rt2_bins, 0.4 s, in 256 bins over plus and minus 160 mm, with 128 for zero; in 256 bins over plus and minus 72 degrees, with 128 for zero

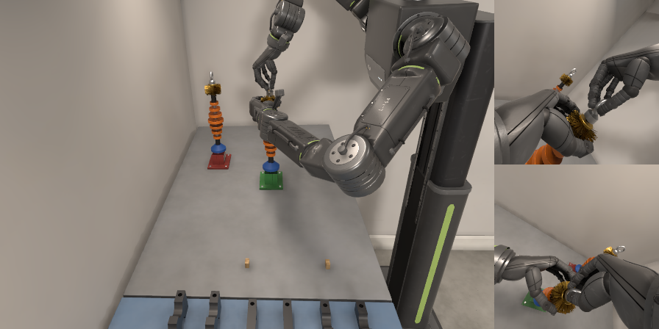R 419 -61 344, -20 6 -98, 94 -26 -21, 3, tips 11 29 104, 19 43 105, 4 46 105, -11 49 101, -23 42 92. L 416 -65 297, -43 -90 -9, -90 43 -1, 49, tips 12 -8 105, 17 -70 105, 4 -70 106, -10 -70 102, -24 -67 92. Base. Camera 412 975 663, 7 -87 -49, -100 -5 -4

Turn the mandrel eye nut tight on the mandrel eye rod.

0 128 128 129 127 128 130 238 126 114 133 129 136 131 128 134 130 128 130 128 128 130 128 128 128 128 128 128 128 147 128 128 128 128 128 128 128 128 128 128 128 128 128 128 128 128 128 128
